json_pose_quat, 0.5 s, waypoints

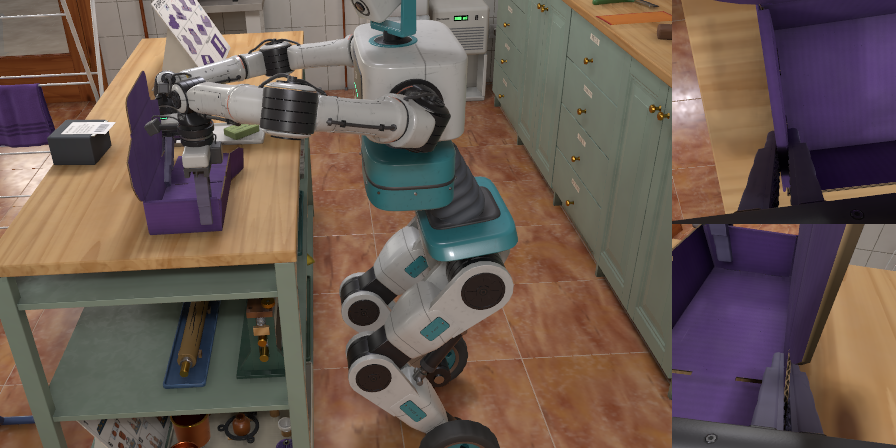R 592 -30 21, 0 81 -58, 100 -1 -2, 2. L 474 182 35, 2 0 -100, 1 -100 0, 10. Base. Camera 254 1517 762, -3 -87 -50, -100 6 -4
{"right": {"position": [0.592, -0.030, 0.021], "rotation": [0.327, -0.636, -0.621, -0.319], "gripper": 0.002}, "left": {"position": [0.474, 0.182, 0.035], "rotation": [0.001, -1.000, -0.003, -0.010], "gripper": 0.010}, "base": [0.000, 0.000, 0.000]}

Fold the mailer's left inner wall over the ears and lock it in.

{"right": {"position": [0.594, -0.030, 0.019], "rotation": [0.327, -0.636, -0.622, -0.320], "gripper": 0.000}, "left": {"position": [0.474, 0.181, 0.016], "rotation": [0.001, -1.000, -0.011, -0.002], "gripper": 0.006}}
